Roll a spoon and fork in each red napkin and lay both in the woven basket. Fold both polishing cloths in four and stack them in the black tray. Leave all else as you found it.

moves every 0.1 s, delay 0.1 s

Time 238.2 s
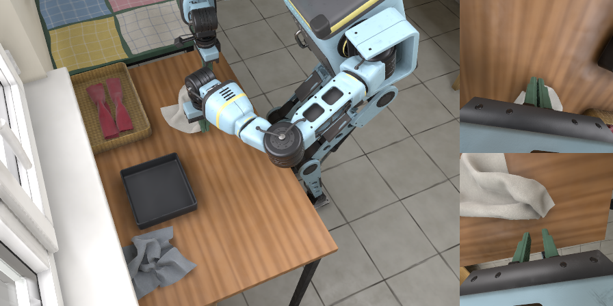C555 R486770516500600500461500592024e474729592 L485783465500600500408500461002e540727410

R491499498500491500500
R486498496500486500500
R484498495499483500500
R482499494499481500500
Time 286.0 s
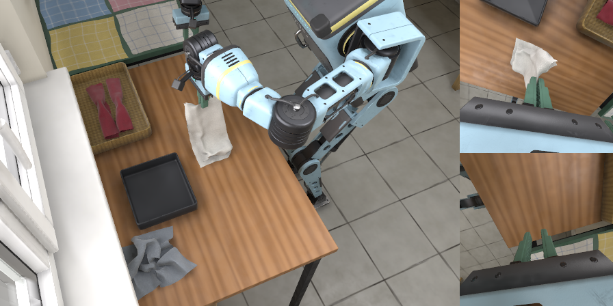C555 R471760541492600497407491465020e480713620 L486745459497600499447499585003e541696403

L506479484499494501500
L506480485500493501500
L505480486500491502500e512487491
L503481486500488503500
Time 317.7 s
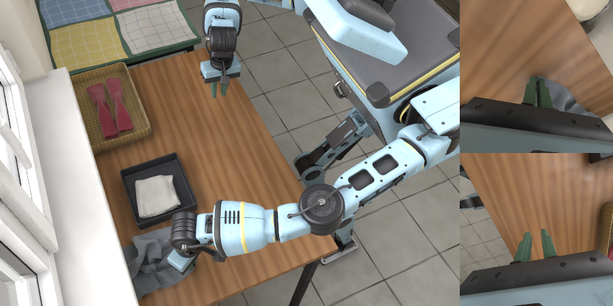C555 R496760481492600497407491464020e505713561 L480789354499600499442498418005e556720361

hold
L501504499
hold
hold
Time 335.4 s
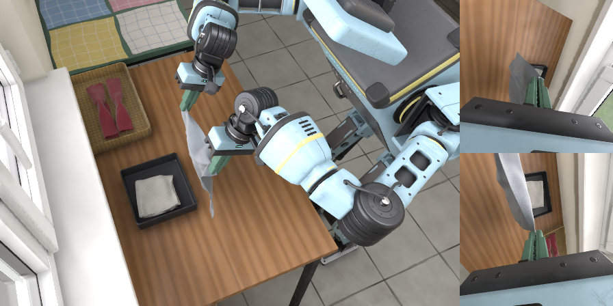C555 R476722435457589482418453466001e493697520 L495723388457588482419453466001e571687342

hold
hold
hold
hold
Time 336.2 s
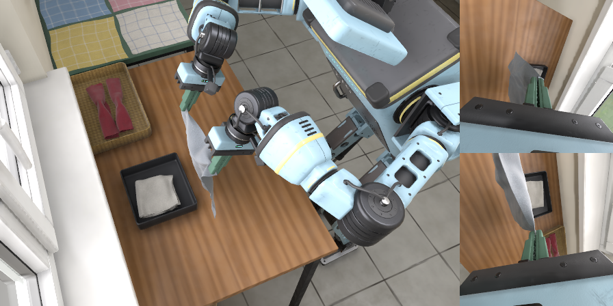C555 R476722435457589482418453466001e493697520 L495723388457588482419453466001e571687342

R498507500500500501500 L499508499
R497515499 L498515498499500501500
R498523500499500501500 L499522499
R502526501 L502526500
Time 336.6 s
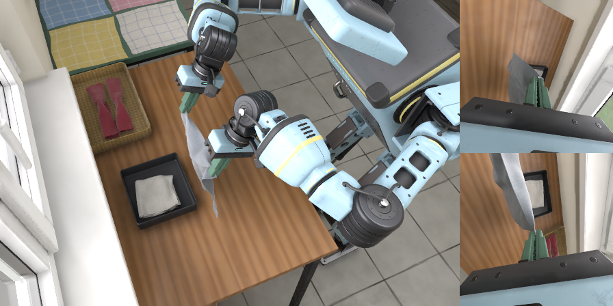C555 R475725435457588482419453465001e493698520 L495726388456588481419453466001e571689342

R509527504500500501500 L508528503500500501500
R515525506 L515526506e505511494
R519524508e501511508 L520524508e505508495
R521524509e501510508 L521524508e505509496
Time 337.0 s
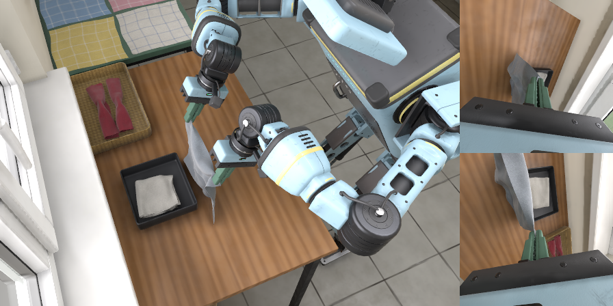C555 R478736436455587481420451466001e493705523 L498737389455587481420451466001e572694340

R520523508e502511506 L520524508500500499500
R519526508e502514505 L519525507
R518523507500501499500e501512506 L518524507500500499500
R519525508 L519524508
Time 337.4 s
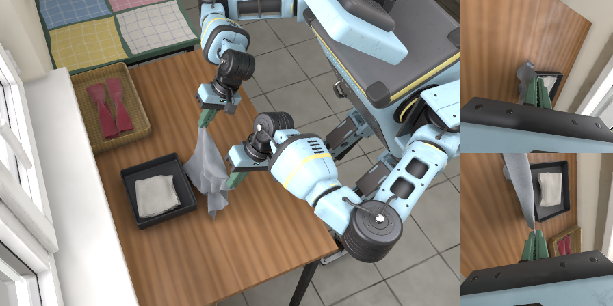C555 R486747440455587481420451466001e494710526 L506747392456588481419452466001e574698338

R520523508501500499500 L520523508
R520523508 L519522508500500499500
R520522508500500499500 L520523508
R520522509500500499500 L520523509
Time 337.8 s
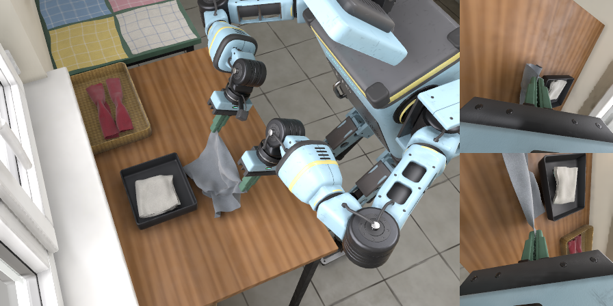C555 R495757443456588482419452466001e494716527 L515757396456588481419453466001e575704337

R521521509 L521522509500500499500
R521521509501500499500 L522521509
R522521509501500498500 L522520509501500499500
R523520509 L522520509501500498500
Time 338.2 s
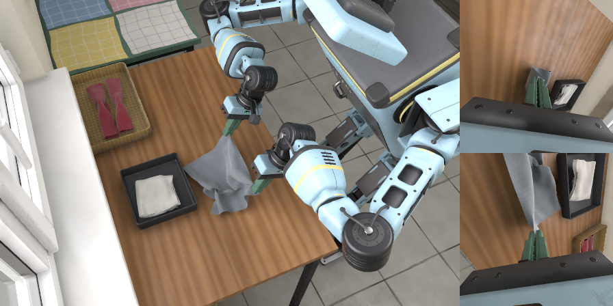C555 R504766447457589482418454466001e496722528 L524767400457589482418453466001e575710338

R523519509500500499500 L523520509e499511503
R523518510501500499500 L523518510500500499500
R524516510501500498500 L524516510500500498500
R526515510501500498500e503511498 L526514510
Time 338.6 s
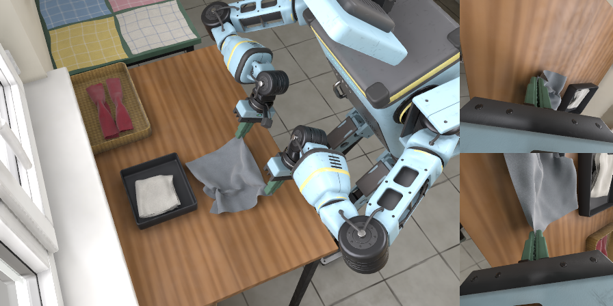C555 R513775451459589483418455465001e498728529 L533775404459589482418455465001e575716339

R526512511501500498500 L526512510501501498500
R526510511501500498500 L526511510501501498500
R523507509501501498500 L523508509501500498500
R517505507501501498500 L517505507
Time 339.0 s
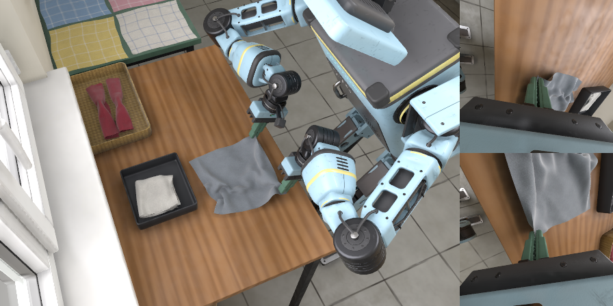C555 R525780456461591483417458464001e499733527 L544781408461591484416458465001e575722341

R509503504 L509502504500500499500
L503501502500500499500
L500500500
hold
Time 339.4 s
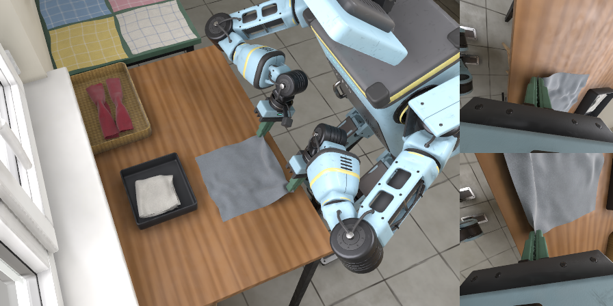C555 R529781458463592485416460465001e500736526 L549782410462591484416459465001e574724342

hold
hold
R496496499500500499500 L496496499501500498500
R493491498501500497500 L492492498501500496500
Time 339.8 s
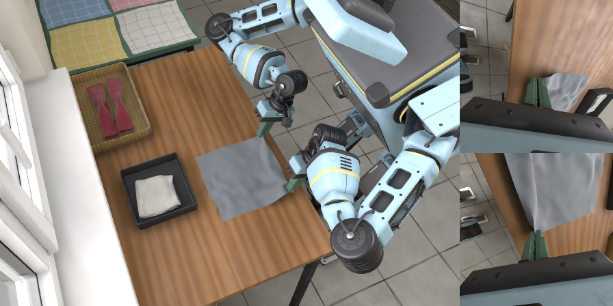C555 R529781457463592485415460465001e500736526 L549782410463592484416460464001e574724342

R489487497502500494500 L488487497502500494500
R485486496503500492500 L486485496503500493500
R483486495503500492500 L484486495504500492500
R483488494503500492500 L483487494504500492500e502483495
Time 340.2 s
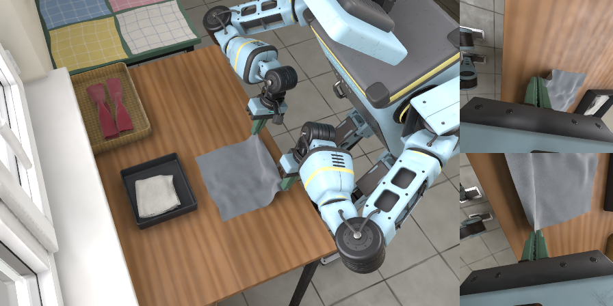C555 R524776456471595488412469463001e499731529 L544776409472595488412469463001e574719340

R482490493504500492500 L482490493504500492500
R482492492504500491500 L481492493504500491500
R481493492504500490500 L481493492504500490500
R480493492503500490500 L480493492504500490500
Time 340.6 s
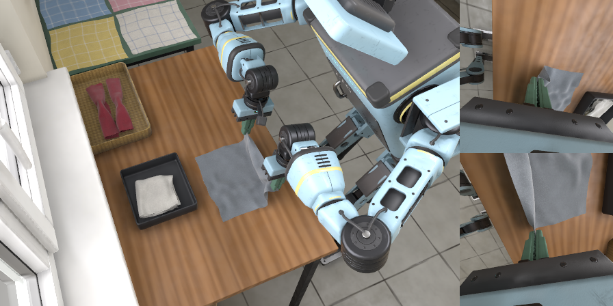C555 R516772453484598493409483462001e497726529 L536772406485599493409483462001e575713338

R480495491503500490500 L480495493505500491500
R480497491504500490500 L480496493505500491500
R480499492504500490500 L480499491504500490500
R480502492504500491500 L480501491504500490500
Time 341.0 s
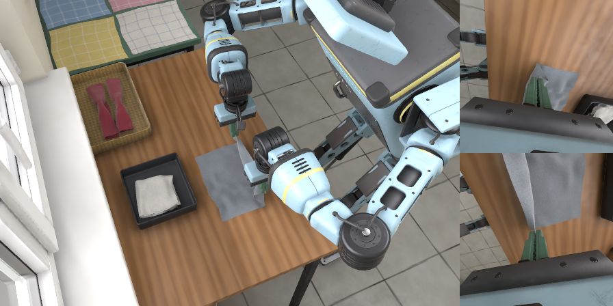C555 R508770449499600499408499461001e496724527 L527770402499600500408499461001e574712339

R480505492504500491500 L480505492504500491500
R481507492504500490500 L481507492504500491500
R481509492504500490500e499499484 L481509493504500491500
R481510492504500491500 L481509493504500491500e486503514
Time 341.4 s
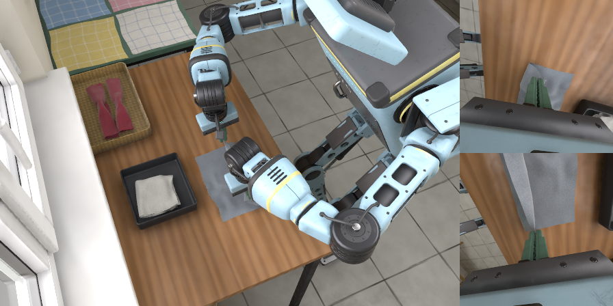C555 R499772446514599506409515462001e496724522 L519773398514599506409515462001e570713343

R481511492504500491500 L481510492504500491500e485503516
R482511492503500491500 L481510492504500491500
R483512493503500491500 L482512493504500491500
R484512493504500491500 L483512494503500491500
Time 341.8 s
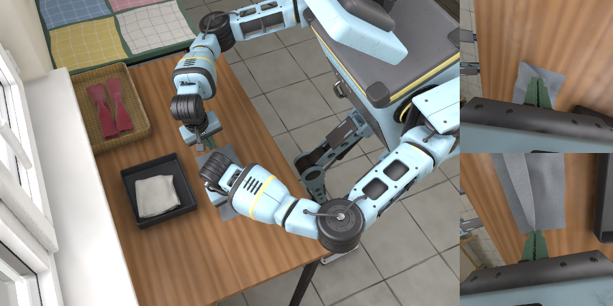C555 R491777442528595511412530463001e496724513 L511777395528595512412530463001e564715349

R486512494503500493500 L487511495503500493500
R491509496502500495500 L491509496502500495500
R496505499 L495505497
L498502499500500499500
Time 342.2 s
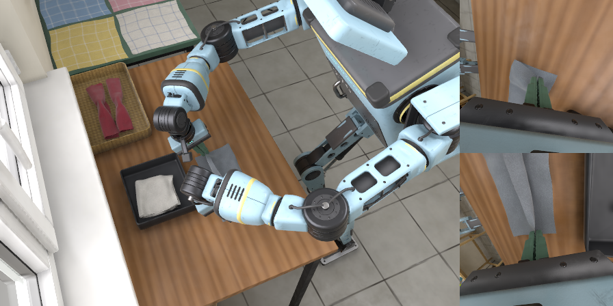C555 R486781440537592515416540465001e498725504 L506781393537591516416540465001e558718357

R499500500500500500500 L500500500
hold
hold
hold
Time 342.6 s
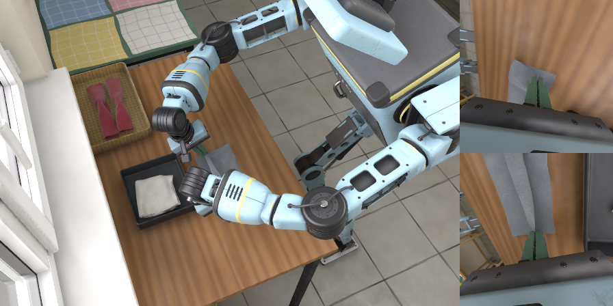C555 R486781440537592515416540464001e498725503 L506782393537591516416541465001e558719358

hold
R498505500501500498500 L499505499500500499500
R496510499502500497500 L498510498501500498500
R496513498502500497500 L498513498501500498500
R496511498501500497500 L498511499501500498500
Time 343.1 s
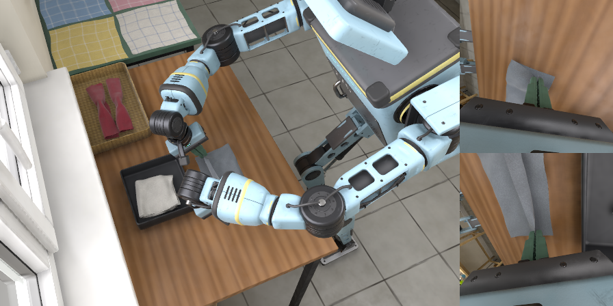C555 R485784440540590517417543465001e499726500 L506784393539590517417543465001e557720360

R498507500 L498507499
hold
L500500500
hold
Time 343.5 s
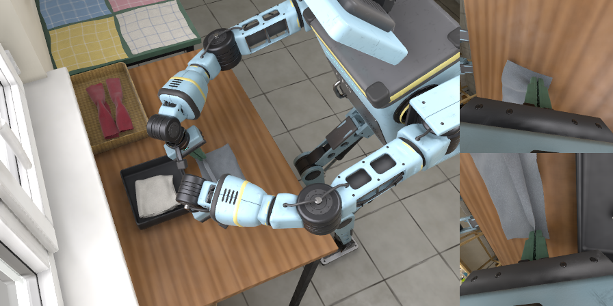C555 R484786440542589517418545465001e500727497 L505787392540590517417544465001e556722362

hold
hold
R500500500500500500514 L500500500500500500515
R500500500500500500511 L500500500500500500511
hold
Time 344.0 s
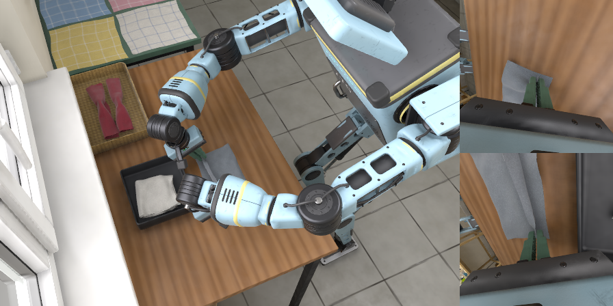C555 R484786440542589517418545465012e500727497 L505787392540590517417544465012e556722362

hold
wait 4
R497500499 L497500499
R494499497 L494499498500500500503
R491498496500500501500 L492498497499500501500
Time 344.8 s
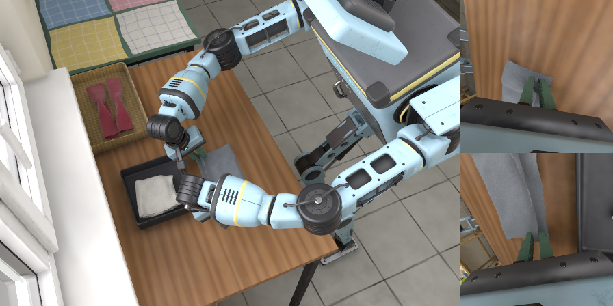C555 R484786440542589517418545465012e500727497 L505787392540590517417544465012e556722363

R490496496499500502505 L491496496499500502500
R491491497498501505500 L490491495498500505500
R492485498498502509505 L491485493497500507503
R494481500498505511500 L495479492496500510500e508483479
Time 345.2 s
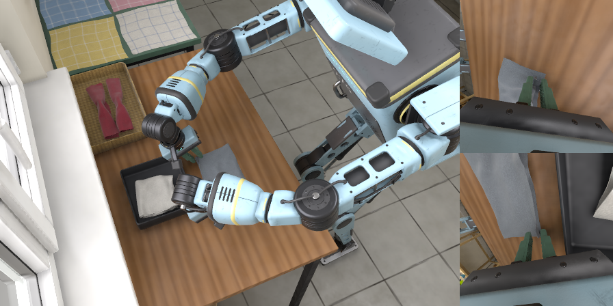C555 R480784438539591516416542465017e500725495 L501785390537591516416540464015e555720364

R497480500498509512500 L500476491496500511500e513481472
R501483502498513511500e492492526 L505476489496500511500
R504486503499515509505 L510479488496500510503
R506489505500516508500 L514480488496500509500
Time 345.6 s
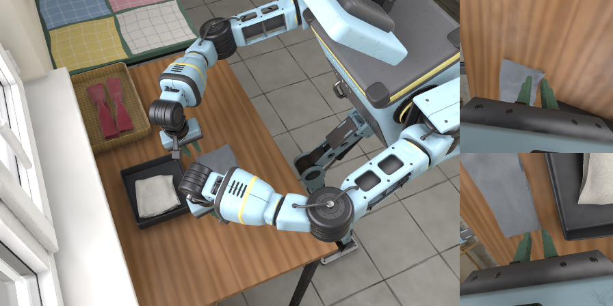C555 R479776438524597509407526475021e497721505 L500775386523597510411525463018e560713353

R508492506500516508503 L518482487496500509500
R511493507500516508500 L522484486496500509500
R514495507500515507500 L525486486496500509500
R514497507500513506500 L524490488497500507500
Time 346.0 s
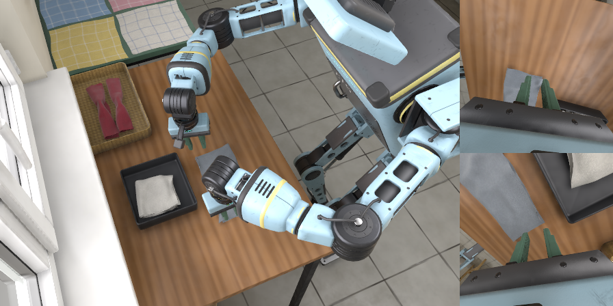C555 R482772441513599504401513498029e495720514 L508767381508600503408509462021e571708341

R511499506500510505500 L520493491498500505503
R506500503 L511497495
L503499498
hold
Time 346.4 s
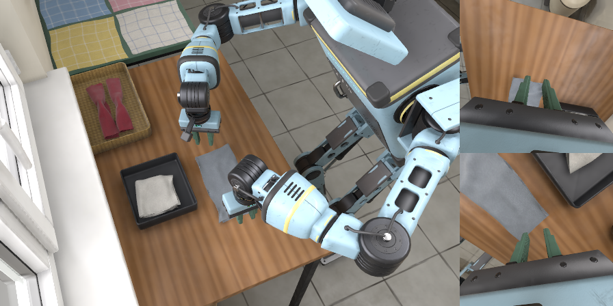C555 R487771443506600502401506513029e495721519 L516764377500600500408500461024e580706334

L500500500
hold
hold
hold
R501500500500505500500
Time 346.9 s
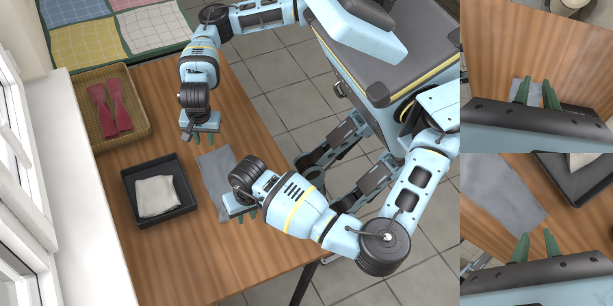C555 R487771443506600502401506512029e495721519 L516764377500600500408500461024e580706334

R502500501500509501500
R503501501500514501500
R504502501500517501503e500500504
R504504501500519501500
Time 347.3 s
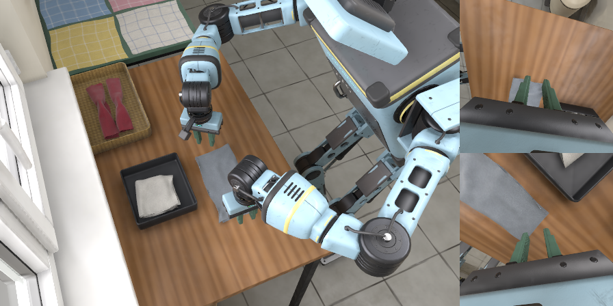C555 R488772443506600501404505528030e495722520 L516764377500600500408500461024e580706334

R504504501500519501500
R504505501500519501500
R504505501500519502500
R504507501500519502500
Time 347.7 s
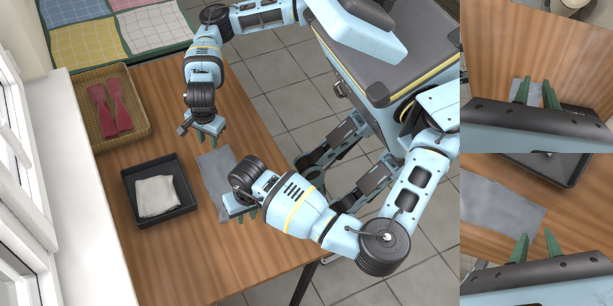C555 R489774443504600499416503554032e496723521 L516764377500600500408500461024e580706334

R504508501500519501500
R504508501500519500500
R503510501499519500500
R503513501499519500500
